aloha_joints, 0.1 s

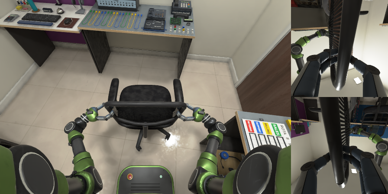R joints 34 -3 78 101 -76 157, 472 -208 864, 19 98 3, -97 19 -15, 14, tips 0 -18 144, 12 14 146, -12 13 146. L joints 34 -3 78 101 -76 157, 474 207 865, 19 -98 3, 97 19 15, 15, tips 0 23 144, 12 -10 146, -12 -10 146. Torso joints 607. Base. Head 0 57. Camera 99 -2 1600, 54 0 -84, 0 -100 0
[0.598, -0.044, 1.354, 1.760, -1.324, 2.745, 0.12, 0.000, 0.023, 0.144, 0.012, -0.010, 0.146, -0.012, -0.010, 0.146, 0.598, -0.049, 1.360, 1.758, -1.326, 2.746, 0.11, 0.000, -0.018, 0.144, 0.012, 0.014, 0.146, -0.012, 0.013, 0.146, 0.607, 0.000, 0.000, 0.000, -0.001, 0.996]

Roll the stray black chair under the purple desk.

[0.605, -0.048, 1.356, 1.767, -1.317, 2.743, 0.01, 0.000, 0.001, 0.136, 0.012, 0.007, 0.139, -0.012, 0.008, 0.138, 0.592, -0.054, 1.365, 1.765, -1.303, 2.741, 0.00, 0.000, -0.002, 0.137, 0.012, -0.008, 0.137, -0.012, -0.007, 0.138, 0.607, 0.043, 0.002, 0.075, 0.001, 0.996]
